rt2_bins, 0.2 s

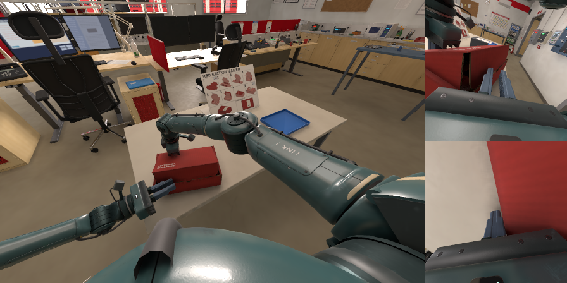R 601 19 34, 17 -1 -99, -98 7 -17, 0. L 402 48 93, 30 -95 -4, -95 -30 9, 15. Base. Head -16 43. Camera 108 -23 548, 70 -20 -68, -27 -96 0

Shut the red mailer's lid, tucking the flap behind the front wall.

0 128 128 125 128 128 128 255 126 128 128 130 138 128 218 128 128 128 128 128
